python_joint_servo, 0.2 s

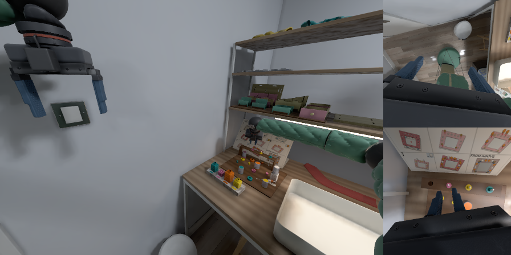R joints 95 70 -98 86 66 -75 68, 856 -715 177, 32 -35 -88, -74 -67 0, 24. L joints 130 48 -85 120 -49 104 -101, 499 153 563, 0 0 -100, 0 -100 0, 110. Torso joints 608. Base. Camera 151 -29 627, 90 -26 -35, -27 -96 0
right.servo_j([1.666, 1.219, -1.716, 1.494, 1.150, -1.306, 1.184])
right.gripper.move(0.024)
left.servo_j([2.265, 0.838, -1.491, 2.103, -0.855, 1.816, -1.765])
left.gripper.move(0.110)
torso.move(0.608)
base.move(0.000, 0.000, 0.000)

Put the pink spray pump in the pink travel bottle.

right.servo_j([1.647, 1.203, -1.719, 1.455, 1.114, -1.285, 1.220])
left.servo_j([2.266, 0.837, -1.491, 2.103, -0.855, 1.816, -1.764])
